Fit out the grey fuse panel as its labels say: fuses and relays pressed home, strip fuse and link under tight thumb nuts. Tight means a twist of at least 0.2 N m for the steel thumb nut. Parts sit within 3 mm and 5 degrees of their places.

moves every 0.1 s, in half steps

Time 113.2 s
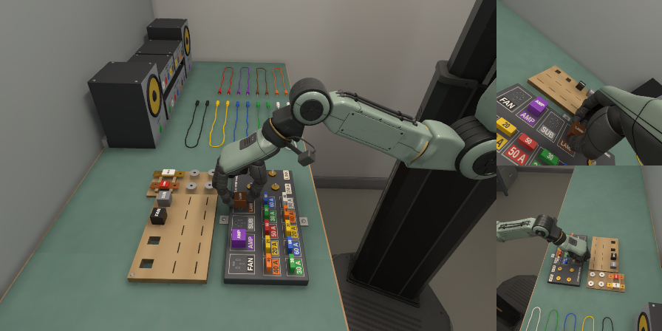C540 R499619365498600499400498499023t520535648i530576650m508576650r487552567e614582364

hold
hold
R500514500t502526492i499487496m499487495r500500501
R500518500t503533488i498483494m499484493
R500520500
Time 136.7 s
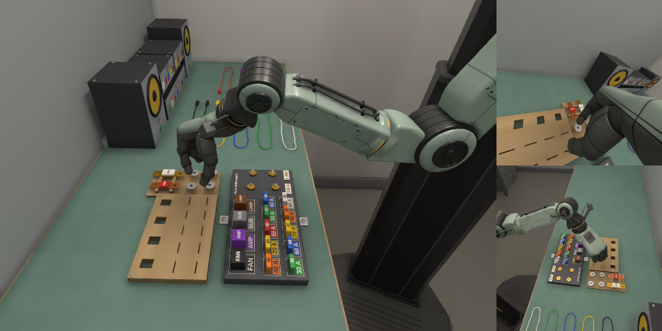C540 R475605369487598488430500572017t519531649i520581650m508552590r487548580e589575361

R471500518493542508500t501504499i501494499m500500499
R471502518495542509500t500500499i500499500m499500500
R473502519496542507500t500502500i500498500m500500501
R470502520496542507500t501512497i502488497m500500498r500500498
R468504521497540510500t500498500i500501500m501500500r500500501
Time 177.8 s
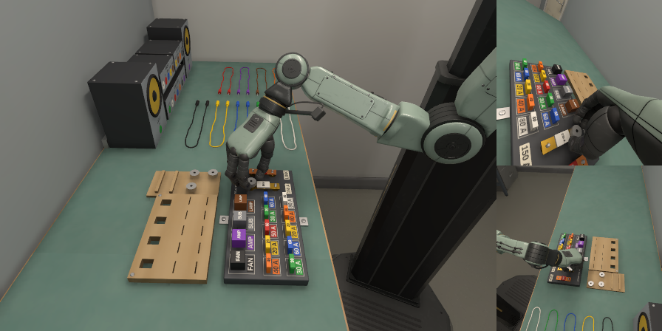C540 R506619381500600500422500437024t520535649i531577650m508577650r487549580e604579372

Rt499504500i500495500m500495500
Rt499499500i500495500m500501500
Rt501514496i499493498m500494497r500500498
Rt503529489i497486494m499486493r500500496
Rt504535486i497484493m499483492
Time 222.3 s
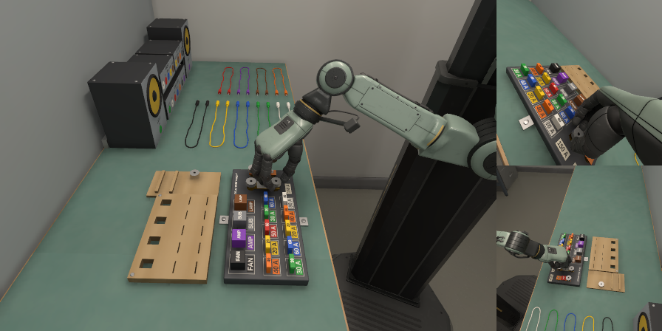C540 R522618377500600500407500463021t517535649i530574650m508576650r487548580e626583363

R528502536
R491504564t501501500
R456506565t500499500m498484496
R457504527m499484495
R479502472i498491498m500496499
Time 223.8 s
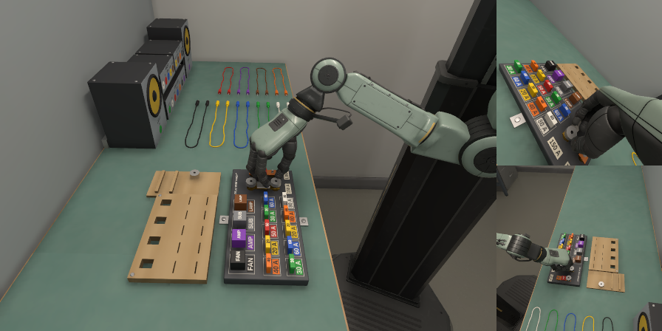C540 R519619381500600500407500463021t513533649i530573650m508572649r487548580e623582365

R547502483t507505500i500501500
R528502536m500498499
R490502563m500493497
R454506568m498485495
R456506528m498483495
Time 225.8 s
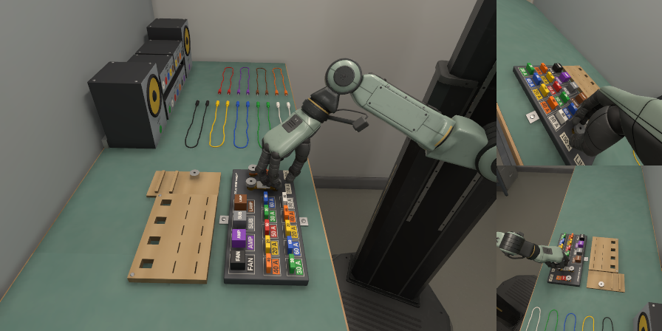C540 R524618381499600499408499462024t520538649i531577651m510586653r487548580e626582363

R462508543t500499500m498483495
Ri498494499m500496499
Ri499496500m500502501
R502500501
R500500500
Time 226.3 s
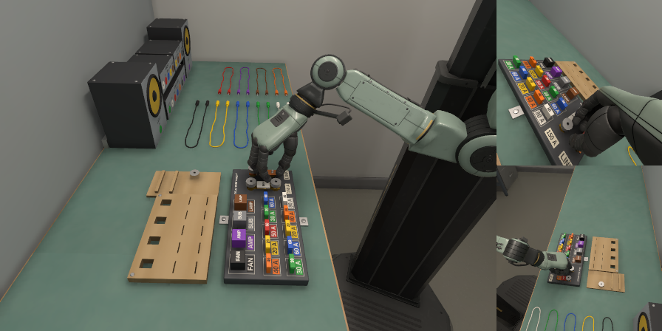C540 R519619387500600500407500463017t520537649i530574650m508574650r487548580e620582366

R494502483i500498499
R491502458
R516500447i501500500
R546500448i501502500
R546502484t507506499
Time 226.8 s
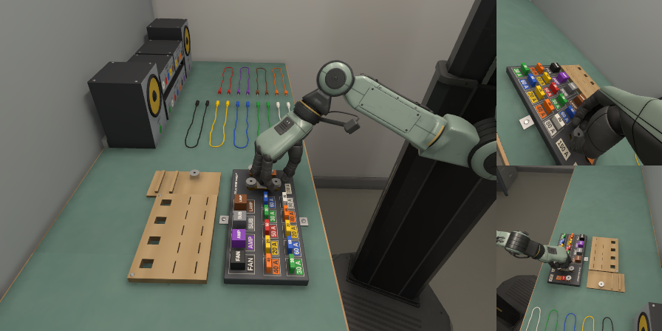C540 R522619377500600500407500463021t518535649i531573650m508577651r487548580e626583363

R529502535t502503499i500502500
R492504562m500493498
R455508567t499500500m499485496
R456508526i499498500m499484495
R477512471i499499501m500497499
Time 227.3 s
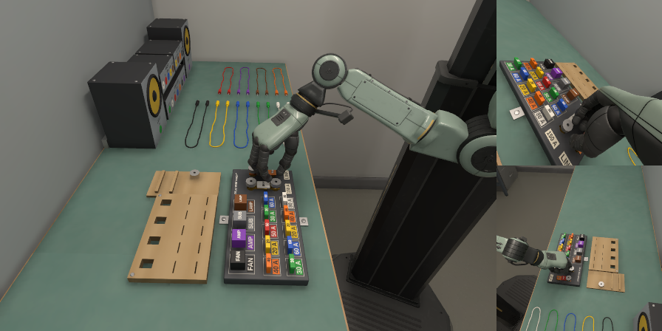C540 R519619386500600499407500462017t519538648i531575650m508572649r487548580e620582366

R512502442m500502500
R549500442m500504501
R549502482t508505500i500501500m500502501
R528502536
R490504563t501501500m500493498
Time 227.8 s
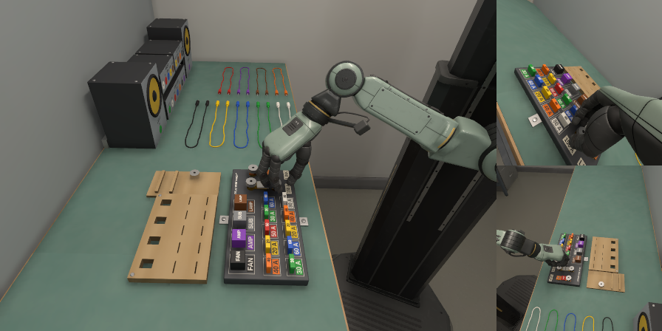C540 R525618379499600500408499462024t520538649i531575650m510587653r487548580e628583362

R456508565m498485496
R457508527t499500500m499485496
R478512474i499500500m500497499
R511504444m500502501
R546500443m500503501
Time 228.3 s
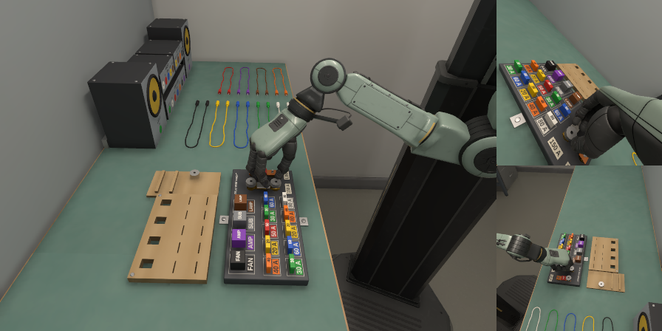C540 R519619381500600500407500463021t512533649i530574650m508573649r487548580e623582365

R549502482t509505500
R530502533
R494504552t501501500
R466508545499500497500t499498500i500502500m498487496
R472504517500488496500t499495500i500505501m498489496
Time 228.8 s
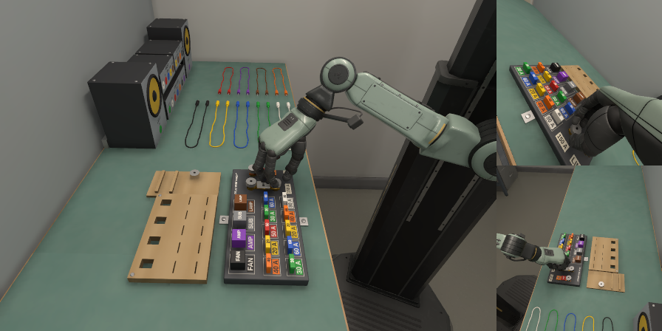C540 R522618382499600499408499461019t520538649i531574649m508578651r487548580e623582364

R494504490502472497500i499507501m500499498
R503506483503464499500i500508502m500503501
R503506490502462501500i500506501m501504501
R501502498500474500500i500500501
R501502503t500503500i500497500m500499500
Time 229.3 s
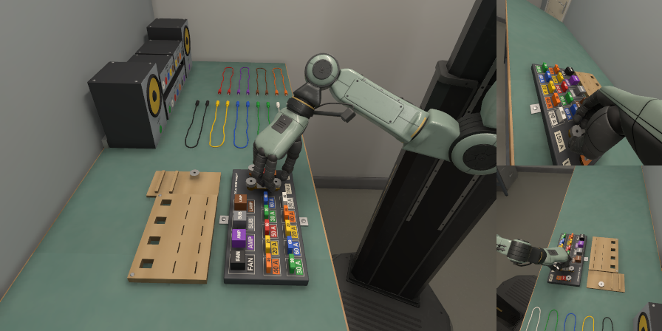C540 R521619381500600500422500437028t519533649i531582651m508579650r487548580e617582368

Rt500506500i500493499m500495500
R500502500i500492499
Rt500505500i500494500m500499500
Rt500500499i500498500m500501500
Rt501514496i499495498m499494498r500500499
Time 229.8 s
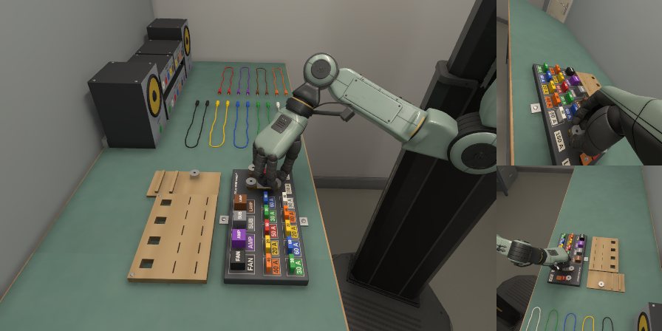C540 R521619381500600500422500437019t519537649i531574650m508576650r487548580e617582368

Rt503529489i498488495m499487495r500500497
Rt504535486i497484494m499483493r500500496
Rm500485493
R500502500500518500500t504535485i497484494m499483492r500500497
R500508500500540500500t503527487m499484492r500500497
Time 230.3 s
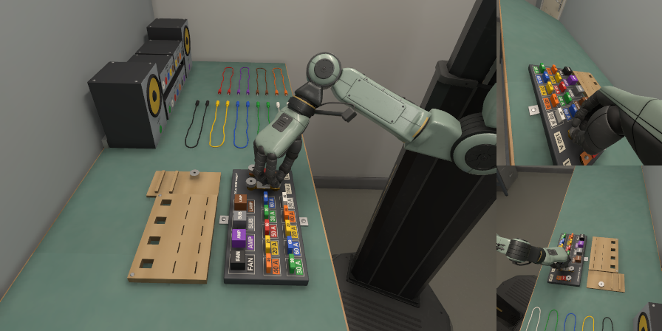C540 R521618381500600499417500444005t519547646i530568648m507574649r487548575e618582367

R500508500500550500500t504527487r500500497
R499508502500552500500t506528487r500501497
R498508503500554500500t507529486i498489495m500483492r500501497
R498508503503554499500
R500508504503554499500t509530485i498489495m499482491r500501497
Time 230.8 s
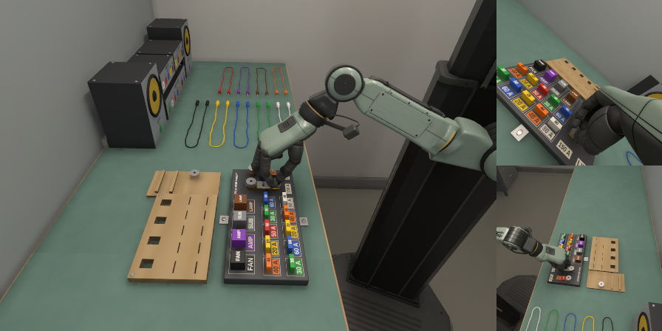C540 R521618380500600500401500490003t514548646i530566647m508574649r487549570e628583362

R500508504500556500500
R502508505500556500500
R502506505501554498500i498489495r500502499
R501506507501554498500
R502506508501556498500
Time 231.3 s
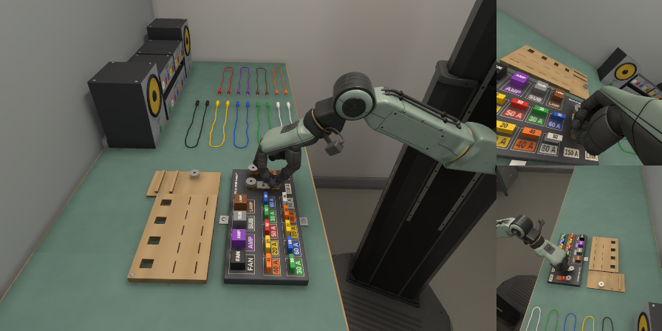C540 R521619379500600499408500538001t510549645i530564647m507574649r487552568e633582361

R505506507501556498500
R505506507501556498500
R504504509501540498500
R506504510
hold
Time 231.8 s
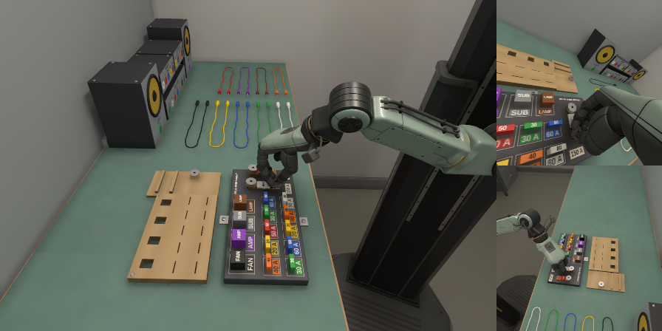C540 R520619379500600500423500564000t507551644i530561646m506575649r487552568e630583362

hold
Rt516526488i498495497m500482492
Rt514512496i500503501m501489496r500498504
Rt512493502i502512503m501499499r500499506
Rt510483505i500517504m501504501r500497510
Rt511482504i500517503m501505501r500498508
Rt508480504i500512502
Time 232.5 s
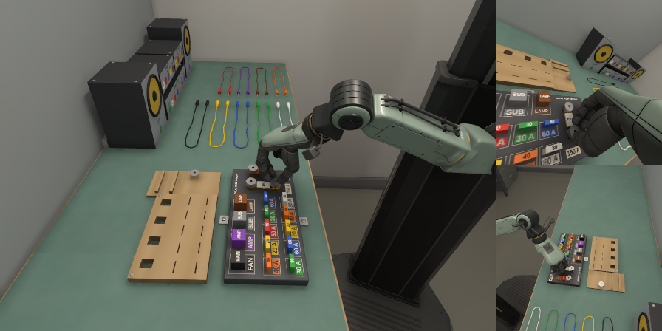C540 R521618381500600500424500565013t517545646i531577649m508578649r487549578e630582362

R501508494t507480504i500503501r500500502
Rt504486502i500499500
R501496498t498501500
R502482501t496506500i500498500
R491466504500498500500t497507499
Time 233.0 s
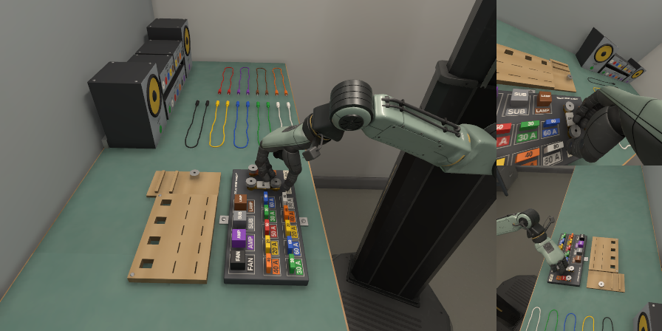C540 R521617380500600500424500565031t521529649i531580650m509580650r487549579e630583362

R466460511500494500500t499504500
R440464517500488500500t500501500i500501500m500501500
R419476521500476500500t500499500
R407486526500466500500
R406492528500458500500
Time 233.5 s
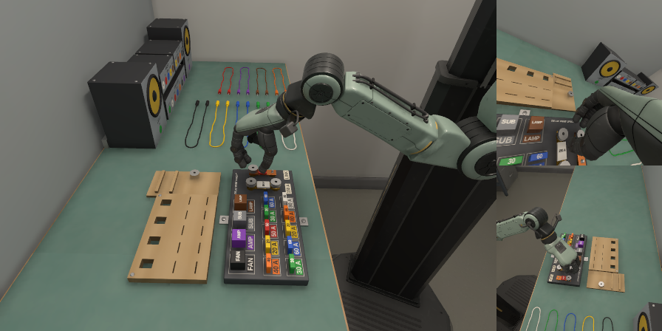C540 R504610385501600500414501551030t520532649i531580650m509581650r487549579e613581364

R406498528499454502500
R406506525499454502500
R407514526501456503500
R410520525501460503500
R421528522499468502500
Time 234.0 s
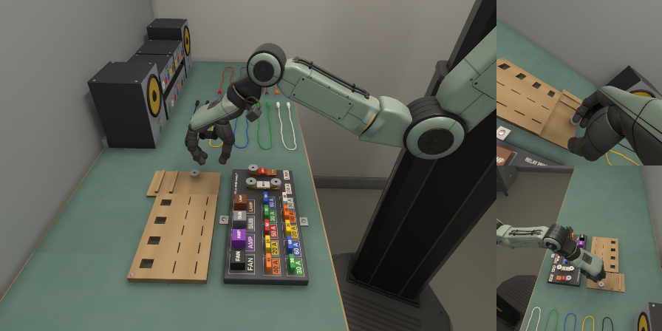C540 R479612392501600500401501512030t520531649i531580650m509581650r487549579e590575372

R438536516499480502500
R459540511501488503500
R482536504
R496526500
R501514498
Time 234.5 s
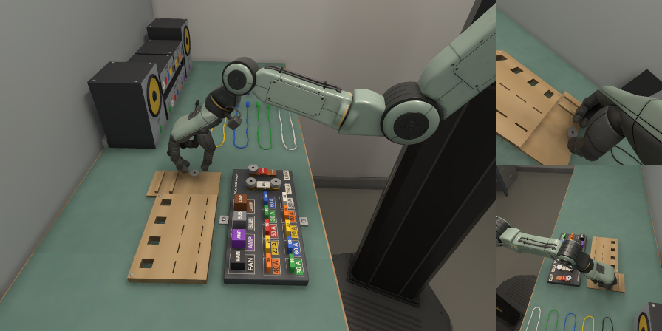C540 R469621395501600500400501501030t520531649i531580650m509581650r487549579e581570376

hold
hold
hold
R501510498
R501520498
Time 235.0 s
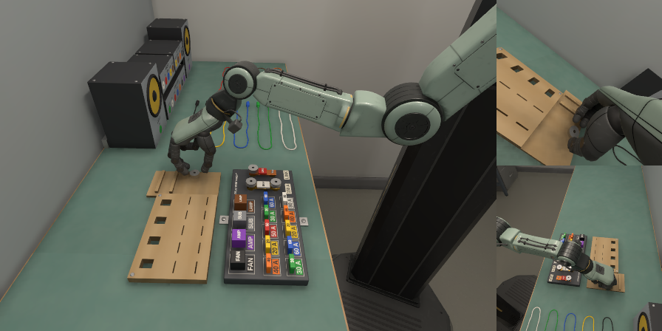C540 R469623395500600500400500501030t520531649i531580650m509581650r487549579e582571376

R501522498
R500518500t500502500i500498500m500498500
R500512500t500505500i500494500m500495500
Rt500505500
Rt500505500i500494500m500495500
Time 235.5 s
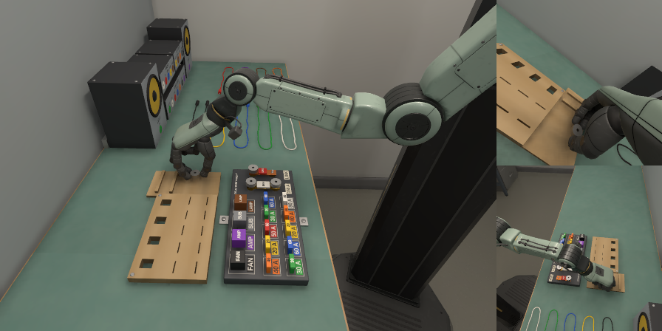C540 R469626395500600500400500501022t520535649i531575650m509576650r487549579e582571375

Rt500505500i500494500m500495500
Rt499500500i500494500m500498500
Rt500504499i499498499m499499499
Rt500510497i499497498m499497498r500500498
Rt501515496i499496498m499495498r500500496
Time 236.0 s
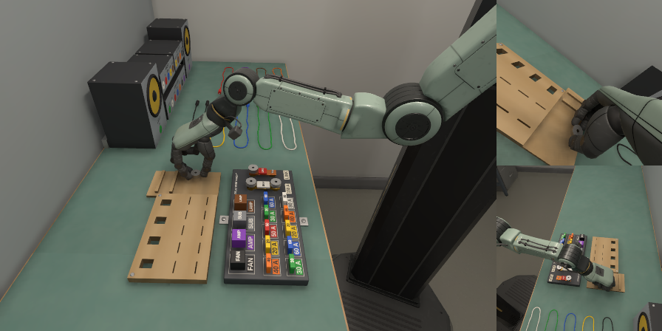C540 R469626395500600500400500501018t519536649i531572650m508574650r487549578e582571375

Ri499495498m500495498
R500498500i499494498m500494498r500500497
R503482499r500500497
R511462501r500500497
R537448500500490500500r500500497
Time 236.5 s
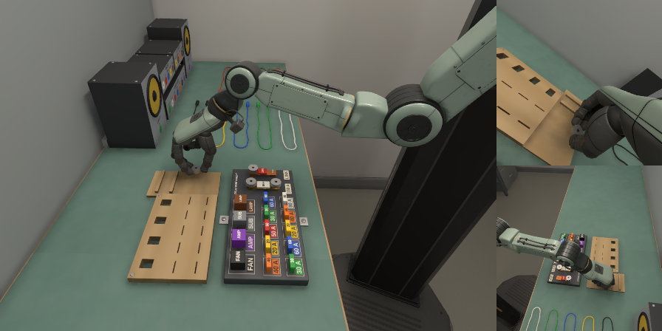C540 R471621395500600500400500500017t519537649i531572650m508574650r487549573e583571375

R564446500500480500500r500501497
R588454499498468499500
R599468499498456499500r500501497
R603482501498450499500
R603490501499448497500
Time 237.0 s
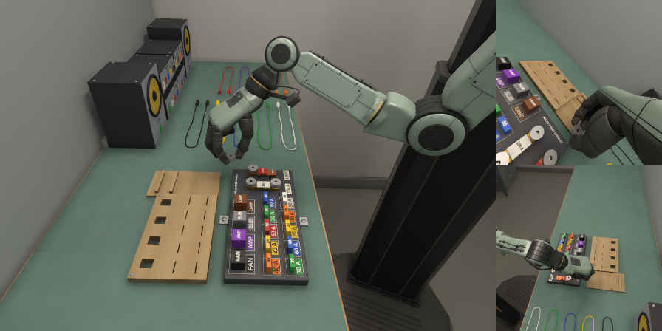C540 R496611394499600500406499465017t519537649i531572650m508574650r487550569e597577376

R604498499499450497500r499502498
R602506498499454497500
R590514500499466497500
R571522501499478497500
R544528500
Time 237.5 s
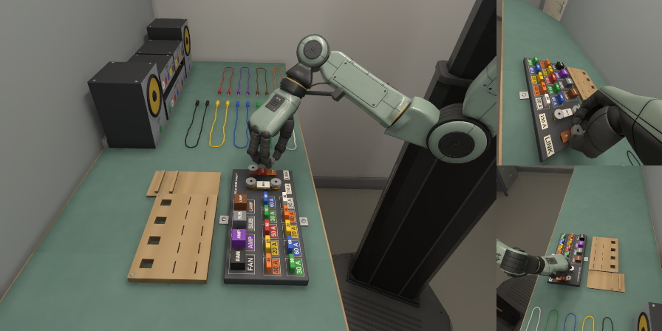C540 R519614394499600500422500437017t519537649i531572650m508574650r486552567e609580374

R519528499499496497500
R504516500
R502506501
hold
hold
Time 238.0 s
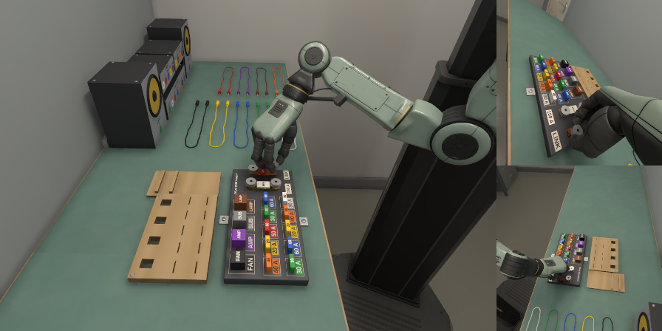C540 R520617394500600500423500437017t519537649i531572650m508574650r486552567e611581373

R497502496
R497506494
R497508496
R498508499500504500500
R500506500500528500500
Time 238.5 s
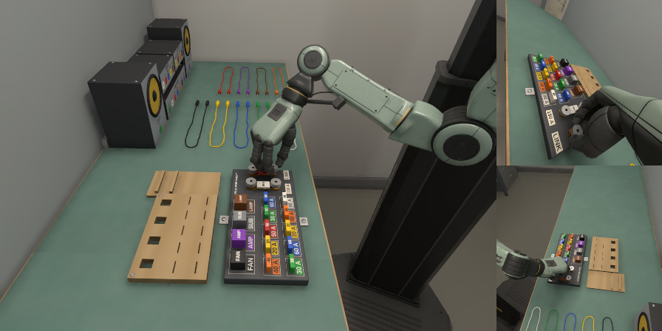C540 R520619394501600500420501440017t519536649i531572650m508574649r486552567e611581373

R501504498499554502500
R501504498500566500500
R500504500500568500500
R500504500500568500500
R500502500500564500500t503513497
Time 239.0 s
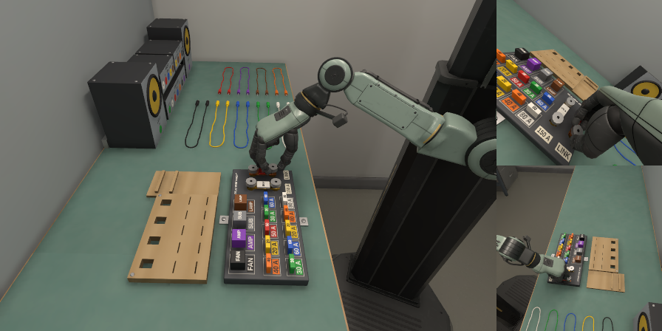C540 R520619393500600499400500496017t518537648i531571649m508574650r486552567e624582364

R500502500500562500500
R500502500501560498500
R500500500503560499500
R500498500502560501500
R500496500500558500500
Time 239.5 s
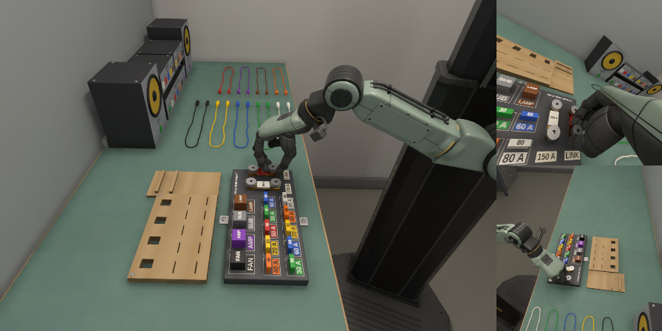C540 R520619393500600499414500550017t519537649i531572650m508575650r486552567e629583362

R500494500500552500500
R499494502502530501500
hold
R500494500
hold
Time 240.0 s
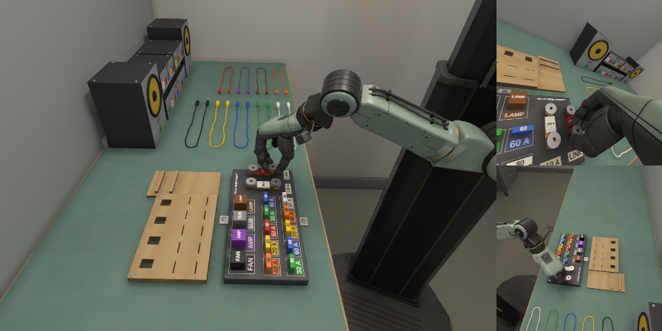C540 R520619393500600500424500566017t520537649i531572650m508574650r486552567e628583362

Rt503519494i498491497m500490496r500499501
R500498500t504532487i497484494m499484492r500499502
R500502500t503524492i498488496m499488495r500500501
R500502500498500499500t500505499i499498499m500498499r500501499
Rt499499500i500502500m500501500
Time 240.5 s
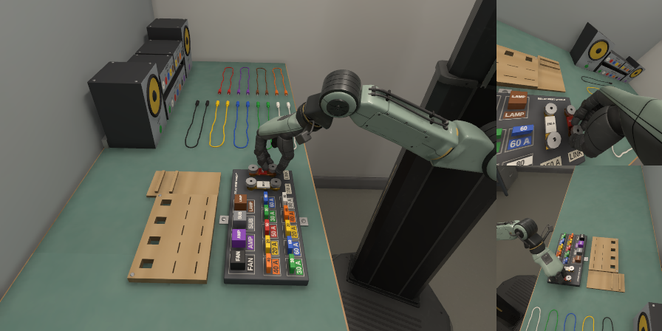C540 R520619393500600499424500566017t520537649i531572650m508574650r486552568e628583362

Rt500498500m501502500
Rt500499500i500502500
Rt500499500i500502500m500502500
Rt500497500i500505500m500504500
Rt500496500i500505500m500505500
Rt500498500i500505500m500503500
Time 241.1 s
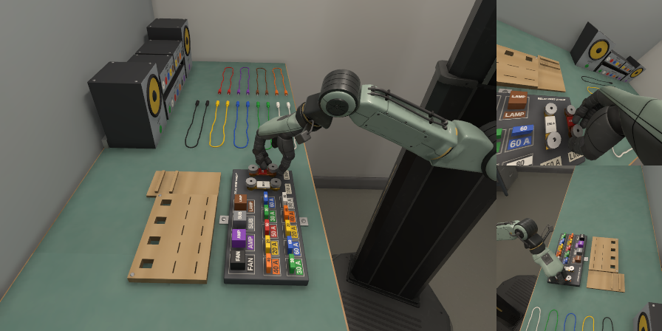C540 R520619393500600499424501565028t519532649i531577649m508580650r486552567e627583362

hold
R500498500500494500500i500502501m500499500
R500490500500470500500
R502482501500450500500r500499503
R501482503500444500500t500505500i499497500m500497500r501496513
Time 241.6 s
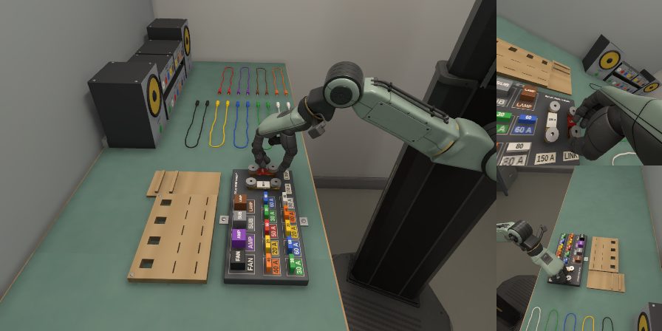C540 R520617393501600500410501544029t519532649i531580650m508580650r486551569e628583362

R499490502500442500500t500502500i499498500m500499500
R499494502499440502500t501512497i499494498m500495498r500499507
R500496500499440502500t500502500i500498500m500499500r500500502
R500498500500436500500t500503500i500498500m500499500
R500502500500434500500t501515495i499492498m500493498r500500498
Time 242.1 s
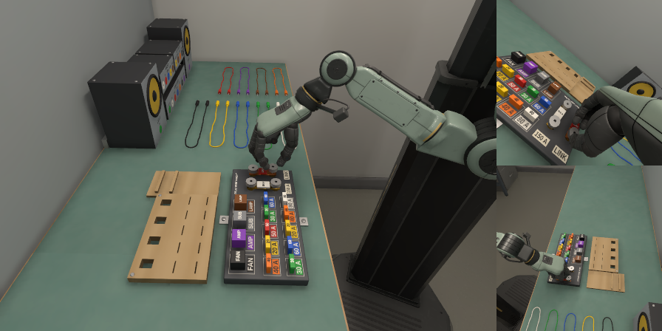C540 R520615393500600500401500487017t520539648i530575650m508576649r487548579e623582364

R501506503500436500500t500499500i500499500m500500501r500500501
R496510516500458500500t500502500i500498500m500499500r500500501
R489516524t499490503i501504501m500502501
R481512501
R479510468t499494501
